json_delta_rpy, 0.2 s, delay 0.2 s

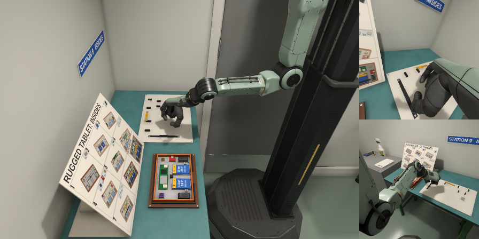R 533 22 59, 26 18 -95, 60 -80 2, 16, tips 22 32 129, 23 81 131, 8 53 89, -13 49 80. Camera 526 906 761, -4 -79 -61, -100 3 3

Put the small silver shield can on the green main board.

{"arm": {"position": {"x": -3.1, "y": -43.4, "z": -1.1}, "rotation": {"roll": 0.9, "pitch": -1.6, "yaw": -7.7}}}
